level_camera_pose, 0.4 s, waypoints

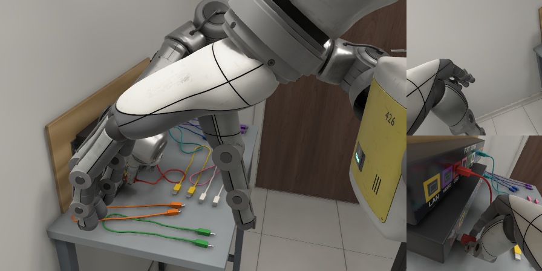R -166 534 789, -36 93 12, 26 -3 97, 3, tips 16 37 134, 17 64 135, 7 49 67, -11 47 60. L -19 189 241, 0 100 0, 100 0 -9, 104, tips 9 10 133, 25 -112 135, 6 -113 135, -11 -113 131. Base. Camera 585, 2 46 89, 100 -4 0
R459634447464593512526497597003t500500500i500500500m500500500r500500500 L495547310500600500600500491104t500500500i500500500m500500500r500500500 B500500500

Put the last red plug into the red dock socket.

R457633448464593512527498596000t502512497i502488496m500500501
